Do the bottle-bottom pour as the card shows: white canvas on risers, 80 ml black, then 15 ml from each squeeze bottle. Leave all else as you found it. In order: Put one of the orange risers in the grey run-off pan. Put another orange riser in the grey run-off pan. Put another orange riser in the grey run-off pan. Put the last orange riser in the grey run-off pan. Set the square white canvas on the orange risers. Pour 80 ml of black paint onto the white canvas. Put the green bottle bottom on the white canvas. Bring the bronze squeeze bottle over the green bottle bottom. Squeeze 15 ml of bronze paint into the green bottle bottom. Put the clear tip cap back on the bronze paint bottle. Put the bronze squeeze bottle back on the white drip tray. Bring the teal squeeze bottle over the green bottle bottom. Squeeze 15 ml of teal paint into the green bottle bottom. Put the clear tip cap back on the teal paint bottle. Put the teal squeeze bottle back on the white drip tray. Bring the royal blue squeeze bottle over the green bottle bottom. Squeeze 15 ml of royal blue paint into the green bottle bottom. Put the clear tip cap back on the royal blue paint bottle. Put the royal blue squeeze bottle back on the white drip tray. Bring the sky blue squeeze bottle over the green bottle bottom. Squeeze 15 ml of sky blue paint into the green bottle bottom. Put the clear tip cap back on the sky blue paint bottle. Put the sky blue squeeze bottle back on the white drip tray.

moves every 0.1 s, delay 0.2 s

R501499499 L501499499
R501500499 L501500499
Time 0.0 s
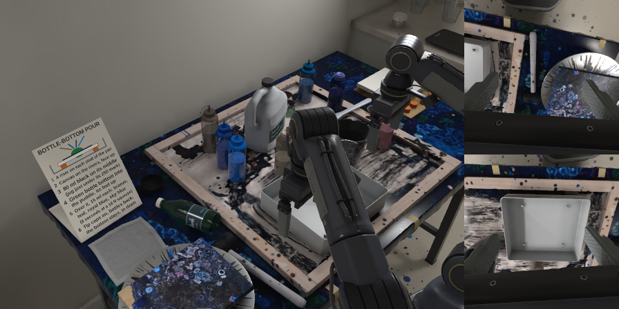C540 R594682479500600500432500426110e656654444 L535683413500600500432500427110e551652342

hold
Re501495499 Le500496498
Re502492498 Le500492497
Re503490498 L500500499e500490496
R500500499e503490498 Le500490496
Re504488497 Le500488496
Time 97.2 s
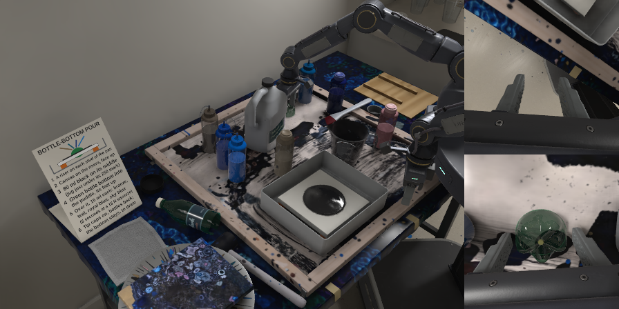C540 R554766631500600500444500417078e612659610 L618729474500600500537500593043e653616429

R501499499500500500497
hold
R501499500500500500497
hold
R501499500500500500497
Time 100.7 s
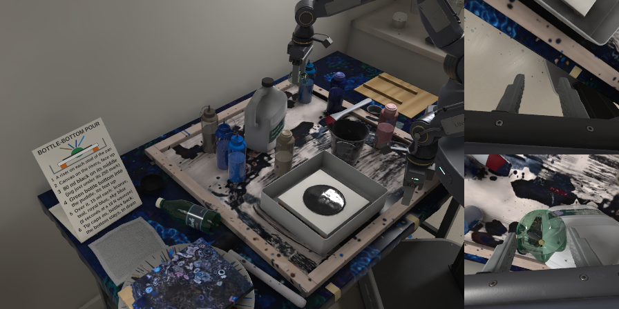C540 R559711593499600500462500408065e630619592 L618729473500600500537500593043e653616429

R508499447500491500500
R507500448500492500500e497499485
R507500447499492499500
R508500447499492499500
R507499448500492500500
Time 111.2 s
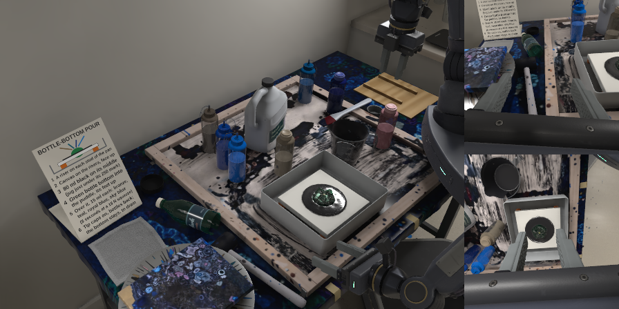C540 R606663524500600500566500425037e658602583 L548716415431523569572512568077e644654403

L477493478514489503500
L487495487508493502500
L496498496
L501498501500499500500
hold
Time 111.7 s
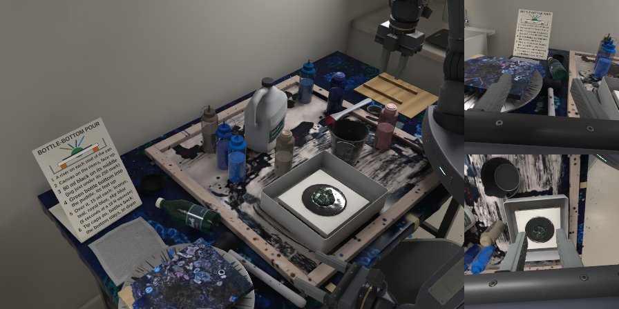C540 R606663524500600500566500425037e658602583 L539714405421508561561500579077e642664401

hold
hold
L501499501
hold
L501498502
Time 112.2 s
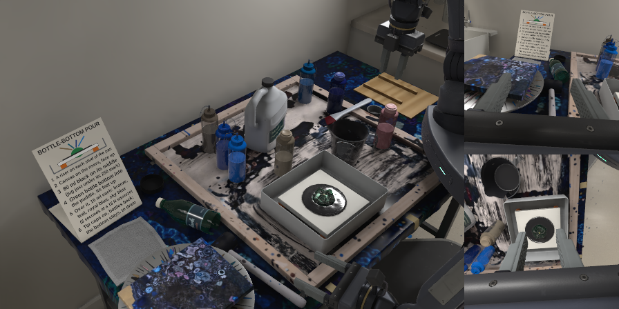C540 R606663524500600500566500425037e658602583 L539714405421509560561500580077e642664401

hold
hold
hold
B500501499
B500505494
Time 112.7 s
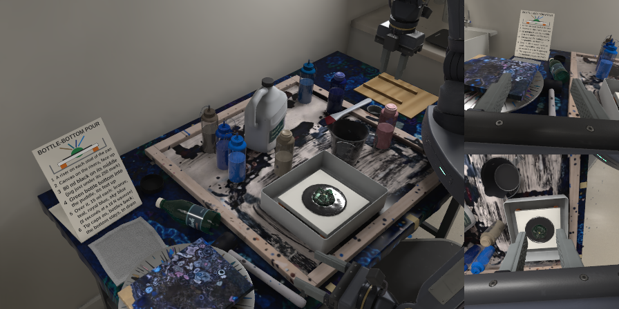C540 R606663524500600500566500425037e658602583 L539714405421509560561500580077e642664401

B500510487
B500516481
B501521475
B501526468
B501531462
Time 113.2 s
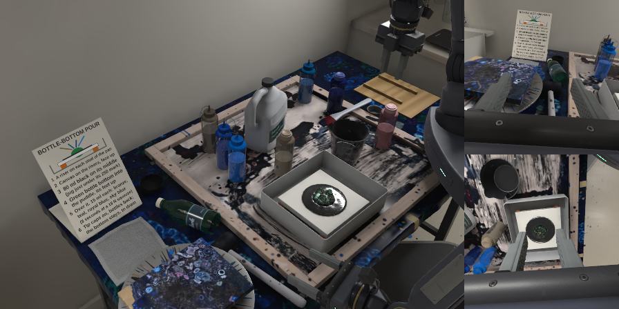C540 R606663523500600500561500421037e661602578 L533714408424509565565500576077e635664398

B501537455
B502540450
B502545444
B502548440
B503554434
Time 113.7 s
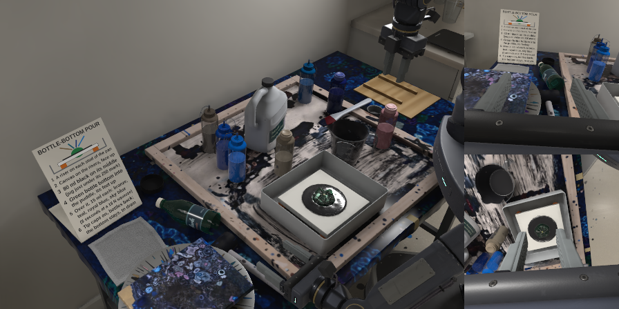C540 R607663518500600500547500412037e671602564 L515714418436509577577500564077e614664391

B504555432
B504559427
B504561424
B504563422
B505564420
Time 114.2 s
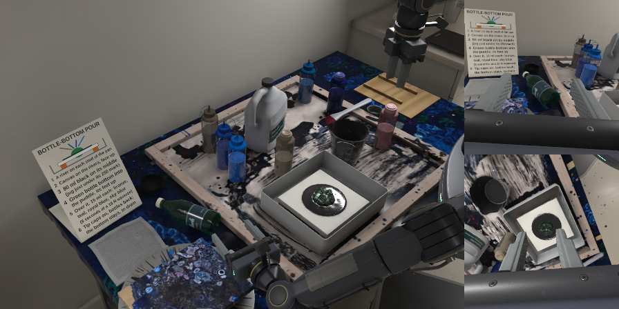C540 R606663513500600500525500403037e680602539 L493714438457509590590500544077e579664387

B505568415
B505568416
L501499500 B505568416
B505568416
B505569415
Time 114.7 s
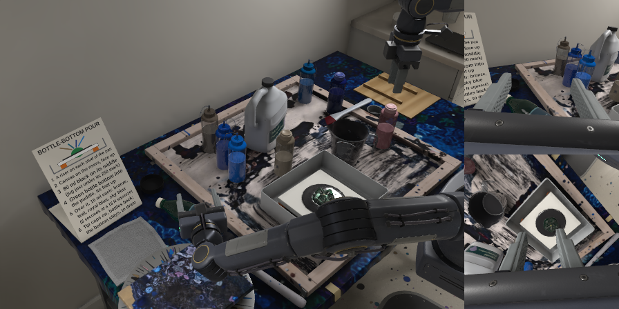C540 R604663506500600500494500400037e682602509 L473714469486508599599500514077e539664395

B505568416
B505565418
B505564420
B504562423
B504560426
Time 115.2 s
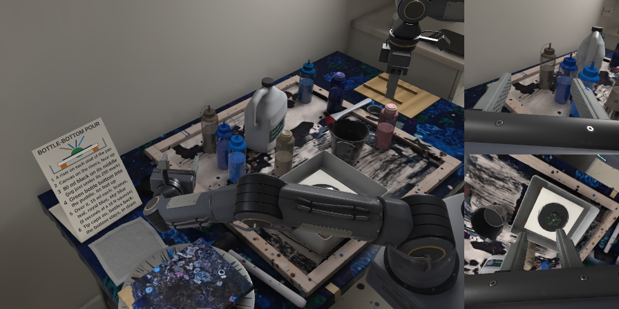C540 R599663501500600500463500407037e674602479 L463714507518509598598500482077e503664416

B504558428
B503555432
B503551436
B503547442
B502543448
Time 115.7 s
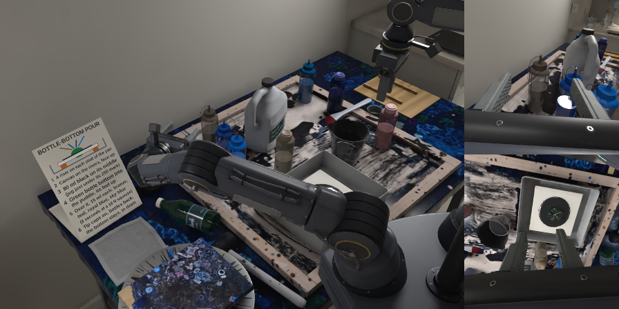C540 R593663497501600500438500422037e661602457 L465714542545508589589500455077e479664440

B501539452
B501533459
B501529464
B501523471
B500518477
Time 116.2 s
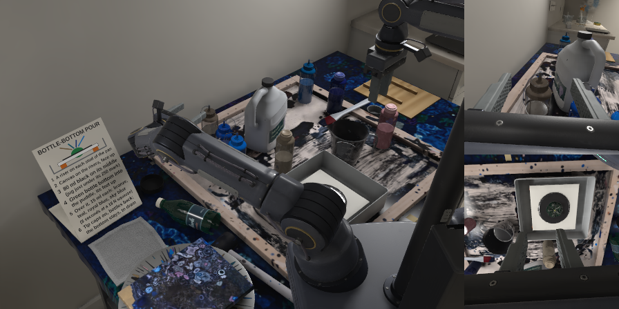C540 R590663496500600500426500433037e649602444 L470714561559508580581500441077e467663459

B500513484
B500508491
hold
hold
hold
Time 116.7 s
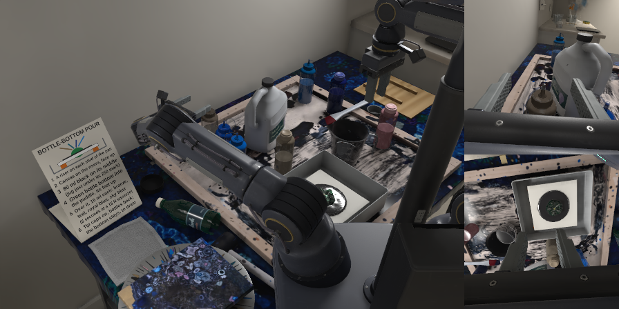C540 R588663496500600500422500438037e645602441 L473714568564509576577500436077e464663465

L499513496
L497527492500499500500
L496534491
L497530492501499500500
L499518494
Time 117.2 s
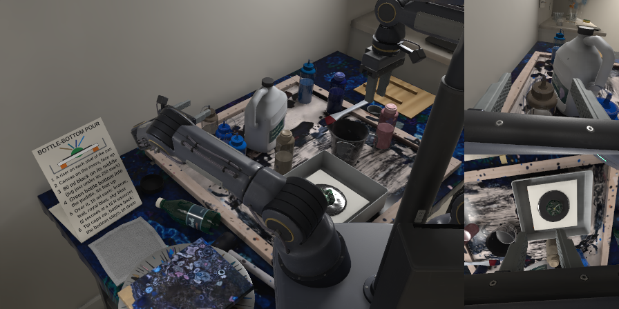C540 R588663496500600500422500438037e645602441 L472723566563509577577499437077e463670465

L501505497
hold
L502499499
L502502500
L507515505
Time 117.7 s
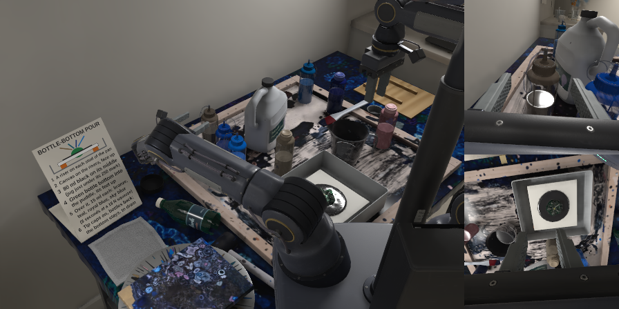C540 R589663496500600500422500438037e645602441 L472728565563508577578500437077e462673465

L513528510
L516532513
L517529515500500501500
L517519516
L517510517
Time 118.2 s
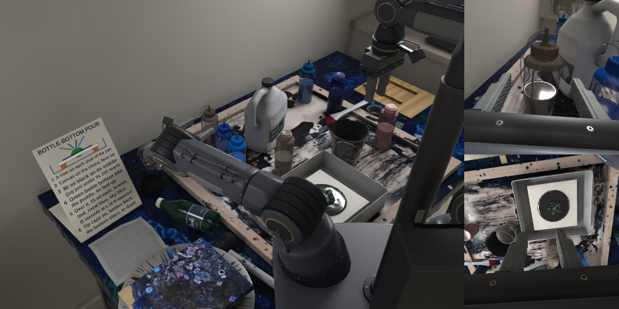C540 R589663496500600500422500438037e645602441 L477740569563508577578500437077e466686471

L516504518
L514501516
L509500509
hold
hold
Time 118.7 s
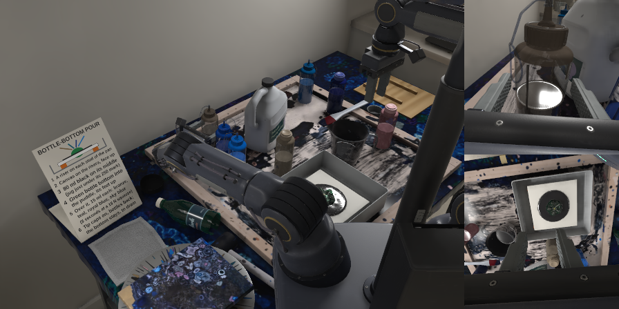C540 R589663496500600500422500438037e645602441 L485745579563509577578500437077e472691476

L501498499500500500494
hold
hold
hold
L500499499500500500494
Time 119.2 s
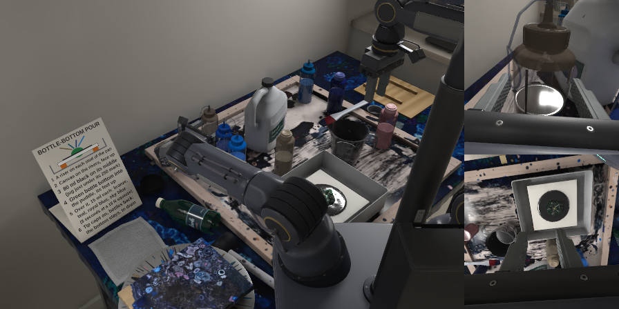C540 R589663496500600500422500438037e645602441 L485745579563509577578500437072e472691477

hold
L501499499500500500494
hold
L501498498500500500494
hold
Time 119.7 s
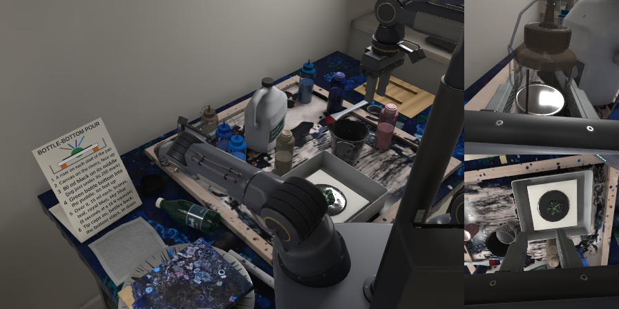C540 R589663496500600500422500438037e645602441 L485745579563509577578500437059e472691477

L501499499500500500494
hold
L501497499
L501489499
L501478499500500500494
